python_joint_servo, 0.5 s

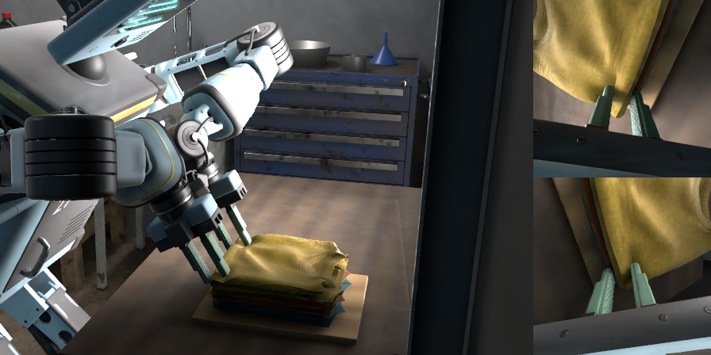R joints 142 34 -112 142 63 -76 20, 411 -114 77, 48 6 -87, 88 3 48, 23. L joints 144 10 -110 128 72 -78 35, 411 13 75, 48 1 -87, -87 -8 -48, 24. Torso joints 337. Base. Camera 738 -1032 575, -24 92 -32, 97 26 1
right.servo_j([2.476, 0.599, -1.953, 2.478, 1.095, -1.333, 0.347])
right.gripper.move(0.023)
left.servo_j([2.511, 0.174, -1.918, 2.231, 1.248, -1.364, 0.618])
left.gripper.move(0.024)
torso.move(0.337)
base.move(0.000, 0.000, 0.000)

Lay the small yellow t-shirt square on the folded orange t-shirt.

right.servo_j([2.498, 0.605, -1.925, 2.481, 1.159, -1.332, 0.329])
right.gripper.move(0.046)
left.servo_j([2.525, 0.187, -1.890, 2.233, 1.299, -1.368, 0.592])
left.gripper.move(0.037)
